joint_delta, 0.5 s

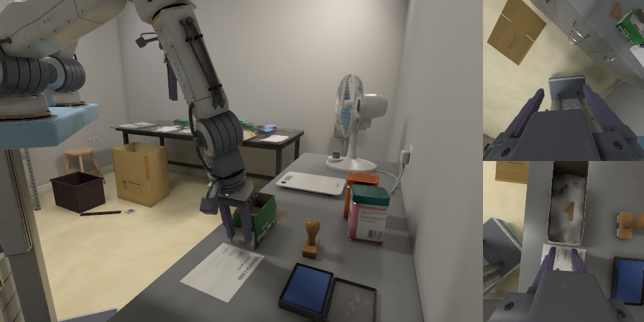R joints 34 58 100 44 26 -120, 699 -378 42, 22 22 -95, 71 -71 0, 30. L joints -26 13 111 0 56 26, 612 23 317, 0 0 -100, 0 -100 0, 80. Torso joints 823. Camera 537 -877 351, 31 91 -27, 95 -32 0

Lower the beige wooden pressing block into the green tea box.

R475505490503496522500
